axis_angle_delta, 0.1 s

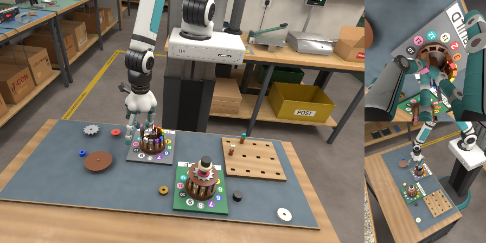R 465 -163 116, 0 0 -100, -1 100 0, 6, tips 0 -12 146, 89 -29 146, 7 8 147, -6 8 146, -89 -29 145. Base. Camera 1102 -19 639, -80 0 -60, -6 99 8

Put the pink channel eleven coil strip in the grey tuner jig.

position: 0.0 0.0 -1.1; rotation: -0.56 -0.81 -0.16 0.3; gripper: 0.0; thumb: 0.0 1.2 -0.7; index: 0.0 0.0 0.0; middle: -0.7 -0.8 -0.6; ring: 0.7 -1.0 -0.7; little: 0.0 0.0 0.0
base: 0.0 0.0 0.0
